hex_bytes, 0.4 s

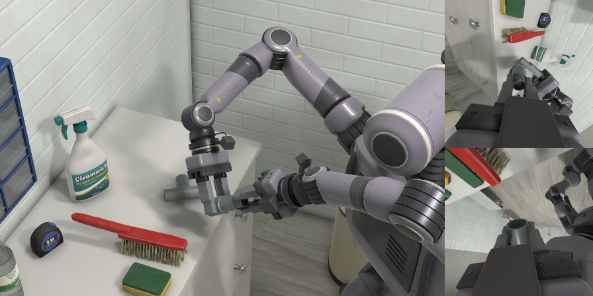R -7 1182 1167, 22 69 -69, 67 41 62, 39. L 49 1133 1139, -71 59 39, -52 -81 28, 26. Camera 1325, 0 65 76, 100 0 0

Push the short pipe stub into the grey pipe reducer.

800800800800800800B148057FE7FB8008008009F0
